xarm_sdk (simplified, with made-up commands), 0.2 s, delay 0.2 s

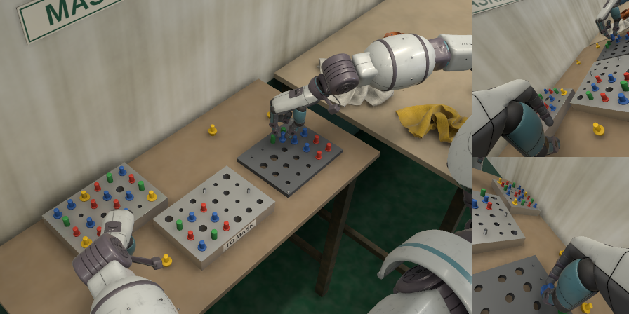R 746 0 910, 4 4 -100, 75 66 6, 0, tips 21 44 154, 24 72 155, 9 54 84. L 649 566 945, 20 -11 -97, -84 49 -23, 11, tips 21 -36 153, 23 -80 155, 9 -54 93. Base. Camera -91 840 2031, 54 -43 -72, -61 -79 1
right.set_servo_cartesian([745.9, -0.4, 910.4, 176.5, -0.3, 131.3])
right.set_gripper_position(0)
right.move_thumb(21.4, 43.8, 153.7)
right.move_index(24.0, 72.3, 155.3)
right.move_middle(9.0, 54.3, 84.2)
left.set_servo_cartesian([648.5, 565.7, 945.2, -166.5, 0.2, -120.2])
left.set_gripper_position(75)
left.move_thumb(21.2, -36.1, 153.0)
left.move_index(23.5, -79.6, 154.5)
left.move_middle(8.6, -54.4, 92.5)
base.move(0.0, 0.0, 0.0)

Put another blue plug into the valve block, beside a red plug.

right.set_servo_cartesian([741.4, 95.3, 932.2, 176.6, -0.3, 131.3])
right.move_thumb(22.4, 50.8, 151.9)
right.move_index(25.0, 65.3, 153.3)
right.move_middle(9.0, 55.3, 83.2)
left.set_servo_cartesian([648.8, 566.6, 944.3, -166.5, 0.1, -120.2])
left.set_gripper_position(76)
left.move_thumb(21.4, -35.9, 152.9)
left.move_index(23.3, -80.0, 154.4)
left.move_middle(8.1, -53.9, 92.6)
base.move(-0.1, 0.0, 0.0)
